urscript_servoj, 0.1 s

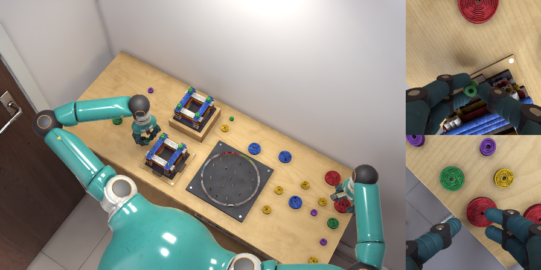R joints 112 93 -72 96 102 -94 -24, 519 -391 86, 1 0 -100, 59 81 1, 26, tips 0 -22 146, 12 21 146, -12 21 146. L joints 104 112 -62 134 -70 88 19, 362 334 78, 0 0 -100, 86 -50 0, 6, tips 0 12 145, 12 -11 147, -12 -11 146. Torso joints 343. Base. Camera -199 -310 1612, 39 27 -88, 54 -84 -2
servoj([1.9480, 1.6269, -1.2512, 1.6702, 1.7887, -1.6329, -0.4202]) # right
rq_move(202) # right
set_thumb([0.000, -0.022, 0.146]) # right
set_index([0.012, 0.021, 0.146]) # right
set_middle([-0.012, 0.021, 0.146]) # right
servoj([1.8225, 1.9541, -1.0848, 2.3302, -1.2174, 1.5283, 0.3267]) # left
rq_move(242) # left
set_thumb([0.000, 0.012, 0.145]) # left
set_index([0.012, -0.011, 0.147]) # left
set_middle([-0.012, -0.011, 0.146]) # left
set_torso([0.343])
set_base([0.000, 0.000, 0.0000])

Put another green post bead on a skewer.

servoj([1.9057, 1.8828, -0.9921, 2.3592, -1.1138, 1.6408, 0.2067]) # left
rq_move(255) # left
set_thumb([0.000, 0.005, 0.142]) # left
set_index([0.012, -0.005, 0.144]) # left
set_middle([-0.012, -0.004, 0.144]) # left
